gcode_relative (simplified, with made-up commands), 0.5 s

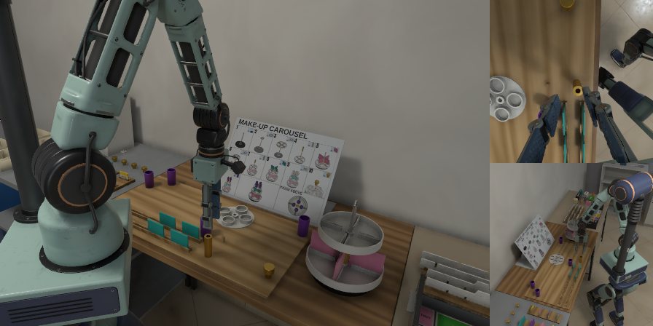R 298 212 133, 1 -1 -100, -52 -85 0, 42. Base. Camera 159 -562 639, 25 88 -40, 97 -26 5

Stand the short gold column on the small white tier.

G91 G1 X-9.4 Y-5.8 Z-2.9 A-0.3 B0.3 C1.6 S42.0
